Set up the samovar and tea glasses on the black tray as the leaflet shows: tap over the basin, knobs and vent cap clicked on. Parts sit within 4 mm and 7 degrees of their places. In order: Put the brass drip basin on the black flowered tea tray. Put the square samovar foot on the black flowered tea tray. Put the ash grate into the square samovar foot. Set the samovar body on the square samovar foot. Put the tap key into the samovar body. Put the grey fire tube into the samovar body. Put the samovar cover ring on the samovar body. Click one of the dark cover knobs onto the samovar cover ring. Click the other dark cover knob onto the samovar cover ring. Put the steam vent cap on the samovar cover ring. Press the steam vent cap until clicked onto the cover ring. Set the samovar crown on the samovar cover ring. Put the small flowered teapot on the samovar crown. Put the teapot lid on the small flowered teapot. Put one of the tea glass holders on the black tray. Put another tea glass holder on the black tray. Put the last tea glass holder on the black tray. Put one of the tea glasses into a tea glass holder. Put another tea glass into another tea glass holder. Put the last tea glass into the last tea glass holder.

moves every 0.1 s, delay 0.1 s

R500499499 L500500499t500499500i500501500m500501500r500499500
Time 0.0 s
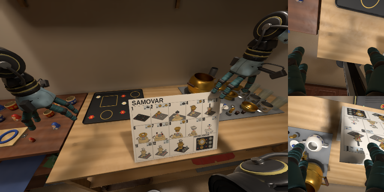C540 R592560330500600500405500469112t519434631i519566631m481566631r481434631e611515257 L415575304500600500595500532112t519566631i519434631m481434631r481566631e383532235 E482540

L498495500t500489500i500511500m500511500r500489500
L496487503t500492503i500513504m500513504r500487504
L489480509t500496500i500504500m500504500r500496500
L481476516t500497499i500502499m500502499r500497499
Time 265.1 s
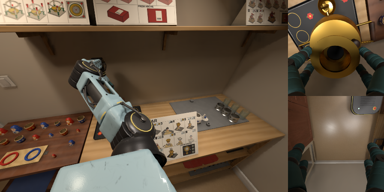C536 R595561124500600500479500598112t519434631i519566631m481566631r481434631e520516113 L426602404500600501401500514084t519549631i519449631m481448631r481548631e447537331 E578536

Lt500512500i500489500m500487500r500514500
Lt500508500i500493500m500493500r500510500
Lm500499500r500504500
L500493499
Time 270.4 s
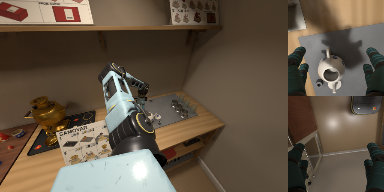C536 R594561124500600500479500598112t519434631i519566631m481566631r481434631e519516112 L490642397485599497482500598112t518564631i519436631m481436632r481564631e465543346 E578536

B528497493
B520498496
B512499497
hold
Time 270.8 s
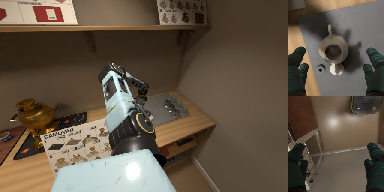C536 R594561124500600500479500598112t519434631i519566631m481566631r481434631e518516113 L490641397485599497482500598112t518564631i519436631m481436632r481564631e464543346 E578536

hold
hold
hold
hold
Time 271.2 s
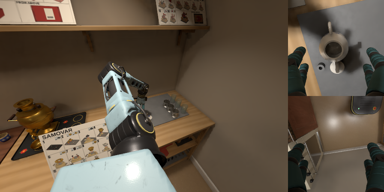C536 R594561124500600500479500598112t519434631i519566631m481566631r481434631e520516113 L491641397485599497482500598112t518564631i519436631m481436632r481564631e466543346 E578536

hold
hold
hold
L499490499
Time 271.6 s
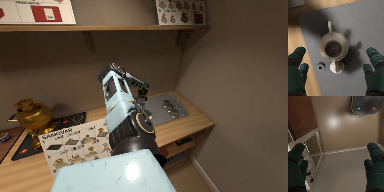C536 R595561124500600500479500598112t519434631i519566631m481566631r481434631e520516113 L491642397485599497482500598112t518564631i519436631m481436632r481564631e466543346 E578536

L499485499
L499497497
L498515495
L498527495
